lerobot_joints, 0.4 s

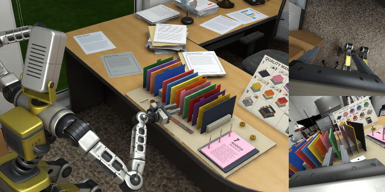R joints 14 53 -8 126 -1 -60 63, 533 -372 865, 96 -27 -10, -28 -95 -16, 22. L joints -3 115 29 117 -56 99 -143, 309 331 919, 0 0 -100, 0 -100 0, 110. Torso joints 182. Base. Camera -665 -1153 1972, 62 51 -59, 65 -76 2
{"right_j1.pos": 14.1, "right_j2.pos": 52.6, "right_j3.pos": -7.6, "right_j4.pos": 125.8, "right_j5.pos": -1.1, "right_j6.pos": -60.2, "right_j7.pos": 63.2, "right_grip.pos": 20, "left_j1.pos": -2.6, "left_j2.pos": 115.1, "left_j3.pos": 28.9, "left_j4.pos": 116.9, "left_j5.pos": -55.6, "left_j6.pos": 99.3, "left_j7.pos": -143.1, "left_grip.pos": 100, "t1.pos": 182.2, "forward.pos": 0.0, "left.pos": 0.0, "turn_left.pos": 0.0}

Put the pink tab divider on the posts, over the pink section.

{"right_j1.pos": 23.1, "right_j2.pos": 45.9, "right_j3.pos": -18.4, "right_j4.pos": 118.1, "right_j5.pos": -11.8, "right_j6.pos": -54.0, "right_j7.pos": 56.8, "right_grip.pos": 20, "left_j1.pos": -2.6, "left_j2.pos": 115.1, "left_j3.pos": 28.9, "left_j4.pos": 117.0, "left_j5.pos": -55.6, "left_j6.pos": 99.3, "left_j7.pos": -143.1, "left_grip.pos": 100, "t1.pos": 182.3, "forward.pos": 0.0, "left.pos": 0.0, "turn_left.pos": 0.0}
